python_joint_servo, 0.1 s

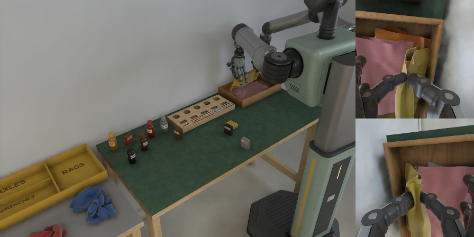R joints 101 21 -125 71 -54 11 -44, 691 -186 121, 20 3 -98, -97 -14 -20, 0, tips 0 -10 145, 23 77 145, 0 7 148, -23 78 145. L joints 99 -8 -127 51 -61 22 -17, 674 -2 130, 13 2 -99, 98 15 13, 0, tips 0 -1 143, 23 -78 145, 0 -19 146, -23 -78 145. Torso joints 775. Base. Camera -825 1104 1083, 75 -34 -57, -45 -89 -6
right.servo_j([1.759, 0.363, -2.188, 1.237, -0.950, 0.194, -0.776])
right.gripper.move(0.000)
right.move_thumb(0.000, -0.010, 0.145)
right.move_index(0.023, 0.077, 0.145)
right.move_middle(0.000, 0.007, 0.148)
right.move_ring(-0.023, 0.078, 0.145)
left.servo_j([1.721, -0.132, -2.211, 0.898, -1.072, 0.388, -0.299])
left.gripper.move(0.000)
left.move_thumb(0.000, -0.001, 0.143)
left.move_index(0.023, -0.078, 0.145)
left.move_middle(0.000, -0.019, 0.146)
left.move_ring(-0.023, -0.078, 0.145)
torso.move(0.775)
base.move(0.000, 0.000, 0.000)

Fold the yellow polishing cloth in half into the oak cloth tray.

right.servo_j([1.746, 0.376, -2.188, 1.270, -0.968, 0.199, -0.768])
right.move_thumb(0.000, 0.001, 0.141)
right.move_middle(0.000, -0.011, 0.139)
left.servo_j([1.707, -0.114, -2.191, 0.947, -1.077, 0.375, -0.279])
left.move_thumb(0.000, -0.007, 0.141)
left.move_middle(0.000, -0.009, 0.143)
